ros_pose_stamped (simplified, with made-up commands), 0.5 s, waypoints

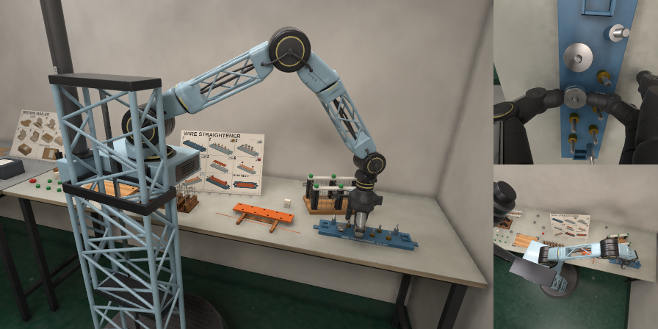R 346 -684 29, 0 0 -100, 99 13 0, 29, tips 0 -28 158, 30 99 175, 0 24 160, -30 95 176. Base. Camera -694 -687 653, 85 38 -36, 41 -91 2
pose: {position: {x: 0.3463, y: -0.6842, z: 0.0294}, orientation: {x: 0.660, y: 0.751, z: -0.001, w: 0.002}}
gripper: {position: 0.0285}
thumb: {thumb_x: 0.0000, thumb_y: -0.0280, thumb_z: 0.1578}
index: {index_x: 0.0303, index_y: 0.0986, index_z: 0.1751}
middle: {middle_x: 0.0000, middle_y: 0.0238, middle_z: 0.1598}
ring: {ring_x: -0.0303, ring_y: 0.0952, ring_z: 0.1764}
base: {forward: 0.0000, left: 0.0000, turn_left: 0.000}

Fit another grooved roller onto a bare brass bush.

pose: {position: {x: 0.3466, y: -0.6846, z: 0.0317}, orientation: {x: 0.660, y: 0.752, z: 0.000, w: 0.002}}
gripper: {position: 0.0327}
thumb: {thumb_x: 0.0000, thumb_y: -0.0301, thumb_z: 0.1579}
index: {index_x: 0.0303, index_y: 0.0983, index_z: 0.1753}
middle: {middle_x: 0.0000, middle_y: 0.0264, middle_z: 0.1603}
ring: {ring_x: -0.0303, ring_y: 0.0953, ring_z: 0.1764}
base: {forward: 0.0000, left: 0.0000, turn_left: -0.001}
